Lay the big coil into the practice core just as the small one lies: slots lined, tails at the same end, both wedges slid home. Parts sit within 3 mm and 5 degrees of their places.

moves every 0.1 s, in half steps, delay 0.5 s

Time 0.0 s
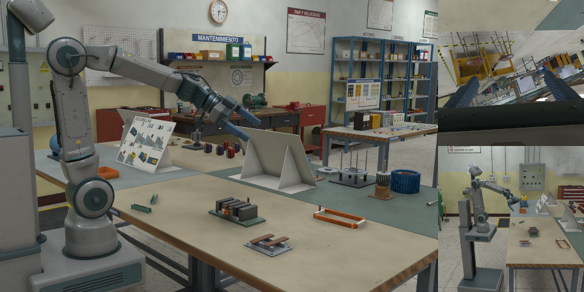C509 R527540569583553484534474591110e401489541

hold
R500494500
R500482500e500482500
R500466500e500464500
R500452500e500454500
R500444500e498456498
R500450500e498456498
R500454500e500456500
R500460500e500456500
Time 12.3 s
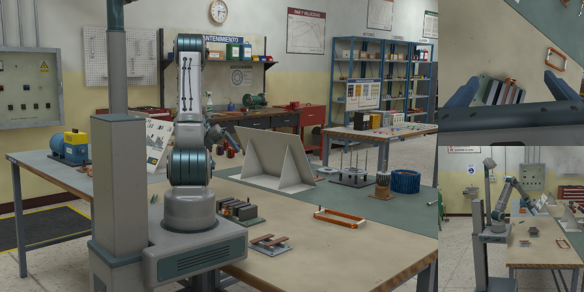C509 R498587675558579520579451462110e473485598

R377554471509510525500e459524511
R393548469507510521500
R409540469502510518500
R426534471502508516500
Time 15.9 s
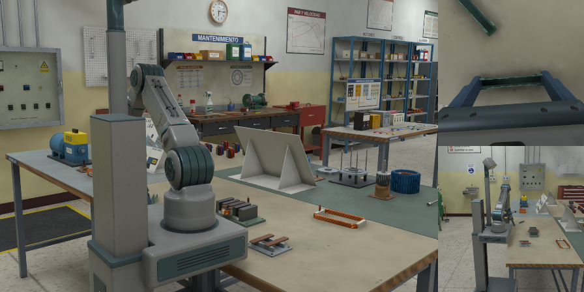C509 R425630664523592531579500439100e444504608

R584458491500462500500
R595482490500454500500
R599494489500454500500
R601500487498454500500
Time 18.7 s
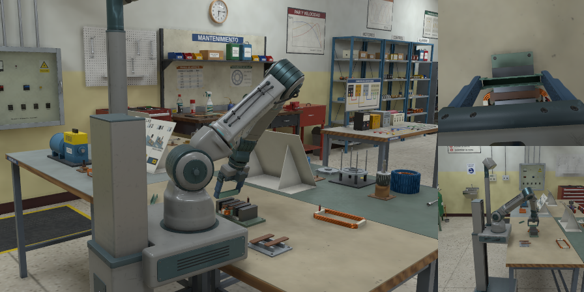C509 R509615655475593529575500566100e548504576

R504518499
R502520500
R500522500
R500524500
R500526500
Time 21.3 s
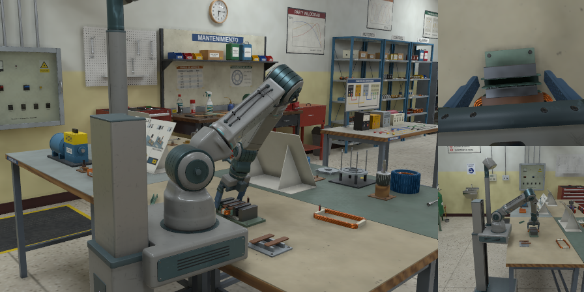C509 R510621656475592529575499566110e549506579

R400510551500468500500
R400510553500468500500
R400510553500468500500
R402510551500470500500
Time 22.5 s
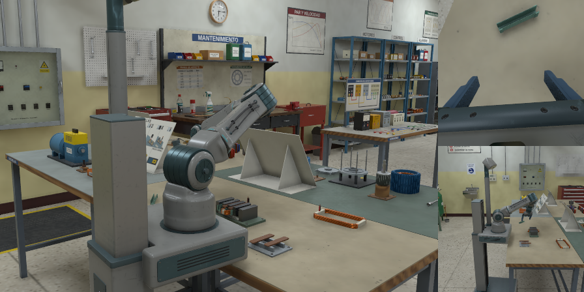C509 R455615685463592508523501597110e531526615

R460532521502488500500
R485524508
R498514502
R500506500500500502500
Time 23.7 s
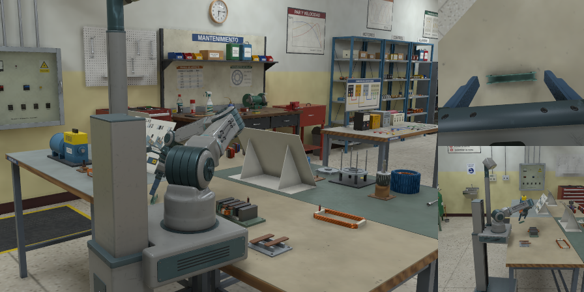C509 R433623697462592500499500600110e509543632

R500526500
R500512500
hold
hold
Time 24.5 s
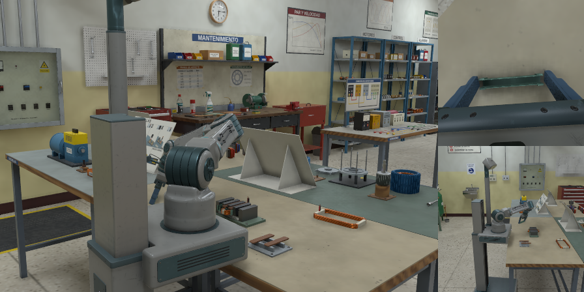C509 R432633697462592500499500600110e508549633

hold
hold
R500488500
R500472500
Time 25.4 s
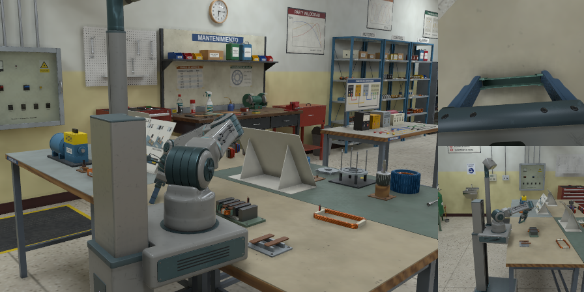C509 R432629697462592499499500600100e508547633

R586468447498522500500
R595490439498524500500
R597498439498526500500
R595500439500526500500
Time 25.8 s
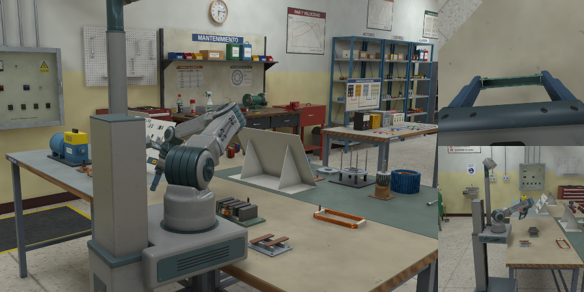C509 R437612693462593502504499600100e513536629

R595500439500524500500
R597500439498524500500e561464422
R597500439498526500500e556468418
R597500441500526500500
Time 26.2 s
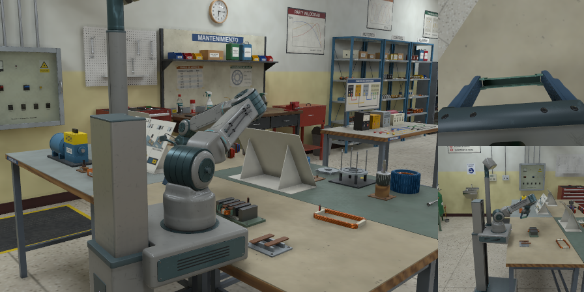C509 R457610681463592509522500598100e530524615

R595500439500526500500
R595500439498526500500
R597500441498524500500
R597500441500524500500
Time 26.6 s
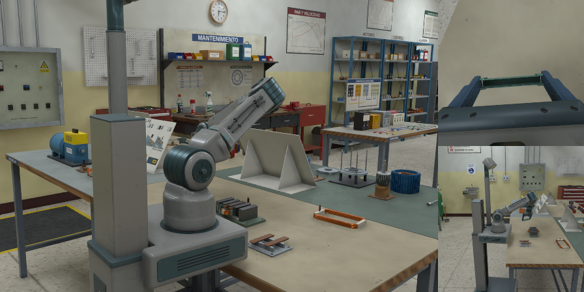C509 R477610668465592515540500592100e542515598

R597500441500526500500
R597500439500526500500e523484410
R593502442500526500500e521490413
R584510447500522500500
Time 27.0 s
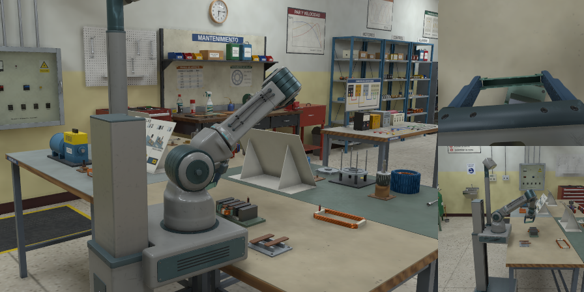C509 R495610657468592520554500584100e549508580

R569520457498518500500
R541526475498510500500
R519526490500506498500
R504516498500502498500
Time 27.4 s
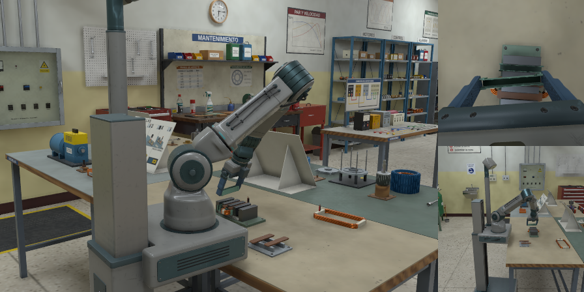C509 R518610643473592527570500571100e554504561

hold
hold
hold
R500508500
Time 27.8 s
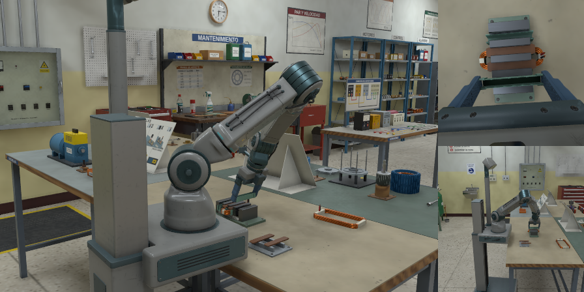C509 R525614638474592529575500566100e556505555

R500514500
R500518500502500500500
R500518500
R500520500
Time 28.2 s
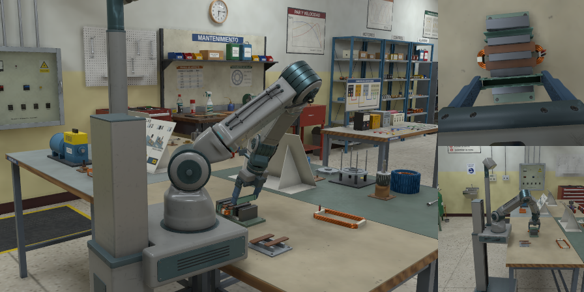C509 R525615638475593528575500566100e556505555

R500520500
R500524500
R500528500
R500526500
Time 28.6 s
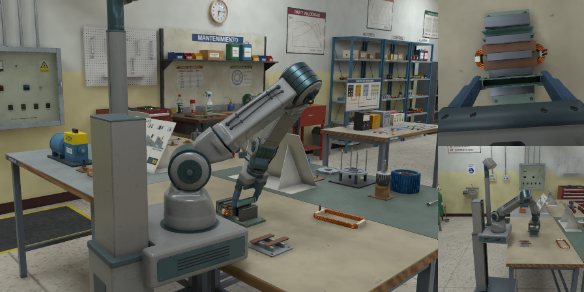C509 R525619638475592529575499566100e556506557

R500522500
hold
R500504498
hold
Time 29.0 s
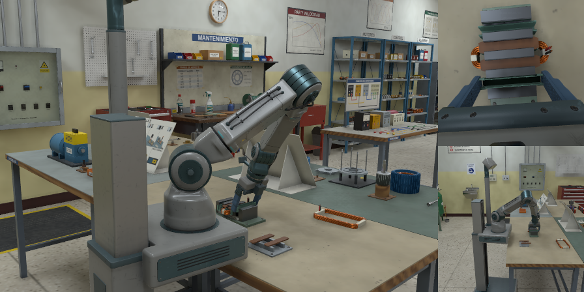C509 R525624638475592529575499566100e557508560

hold
R500500500500500500510
hold
hold
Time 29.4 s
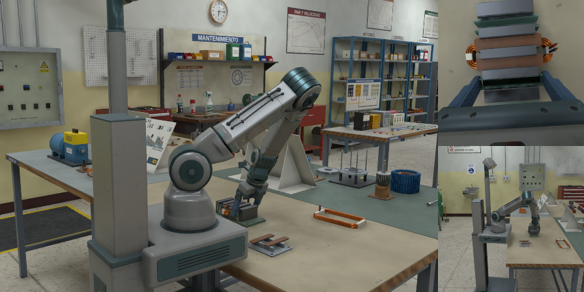C509 R525627638475592529575499566100e558509562

hold
hold
hold
R500488500
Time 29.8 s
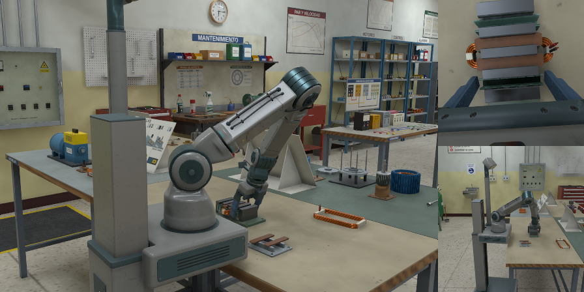C509 R525627638475592529575499566110e558509562

R500474500
R502450500
R508432501
R536432501
R571446503498498500500e521520441
R597474502498496500500e532542452
R609498502498496498500e536550467
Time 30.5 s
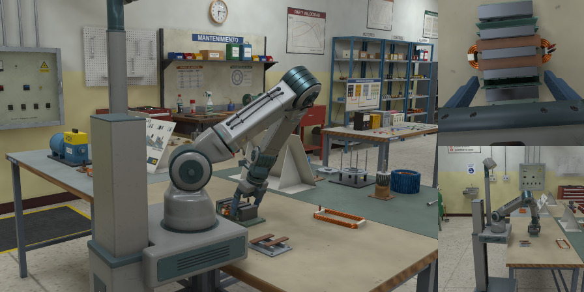C509 R525623638475592529575499566110e557507559

R613508504
R613510504498498498500
R613510504498496498500
R613510504498496496500
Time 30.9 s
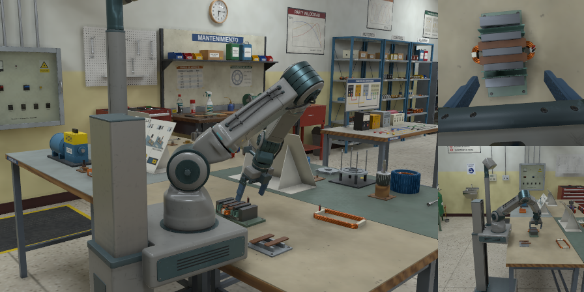C509 R538610639475593528574500567110e560509548

R613510504
R611510504498498496500
R611510504e519552520
R613510504498496496500e517554526
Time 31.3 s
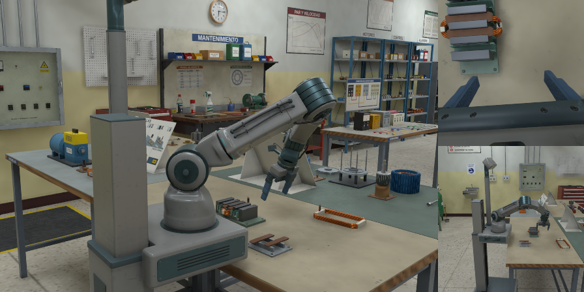C509 R559611639475593526573500568110e566520545

R613510502e514552532
R609512504498498496500e512554545
R595522504498498496500e508554547
R577530504
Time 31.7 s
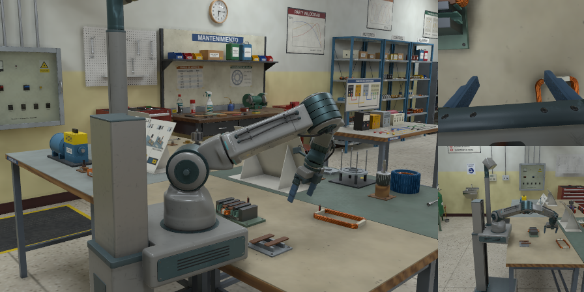C509 R582613639476594524571500570110e570530547

R549532502500498498500
R520528501
R504516501
hold
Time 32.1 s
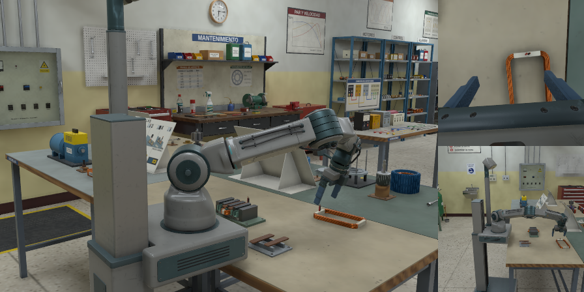C509 R605616640477595522570501571110e573542556

hold
hold
R500510500
R500522500
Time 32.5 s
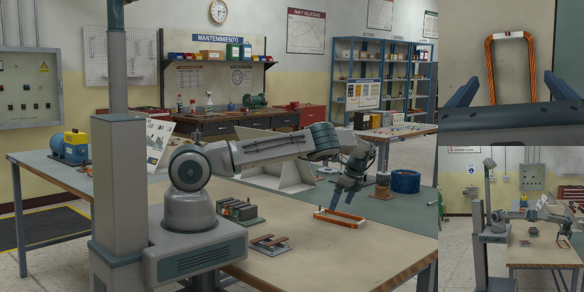C509 R614622640477595521569500572110e573548560

R498536500
R498542500
R498538498
R500528500
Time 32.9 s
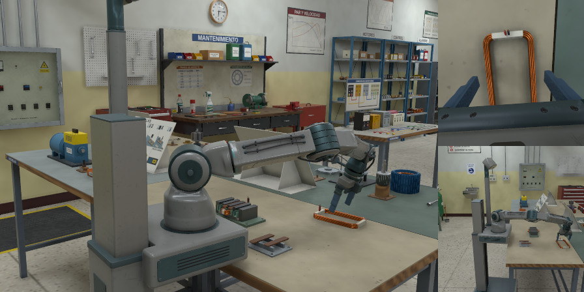C509 R614623640477595521569500572110e573548560

R500514500
hold
hold
R500500498500502500460
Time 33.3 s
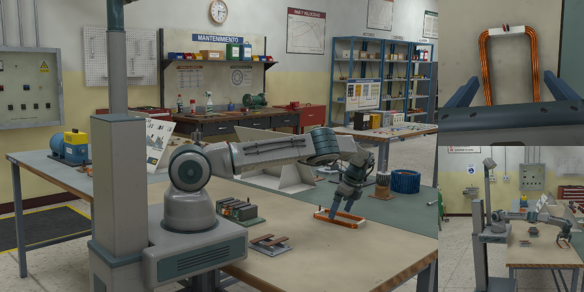C509 R614631640477595521569500572110e574552561

R500500500500502500460
R500500500500500500490
R500500500500500500490
R500500500500500500490
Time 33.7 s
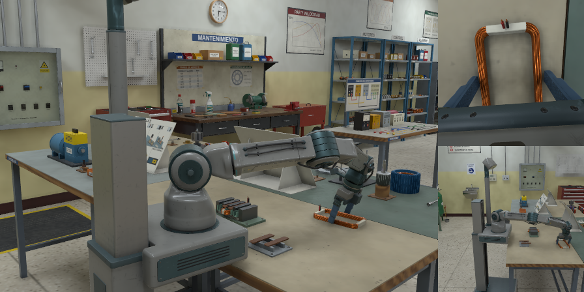C509 R614632640477595521569500572105e574553561

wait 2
R500488500
R500474500
R500444500
R496422501500502500500
R480404501500510500500e492438473
R458406501502522500500
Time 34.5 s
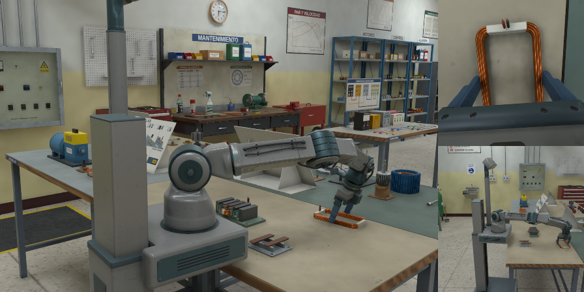C509 R614633640477595521570500572101e574553561

R428432503500536500500
R404464504500546500500
R390488506500552500500
R389494502500554502500
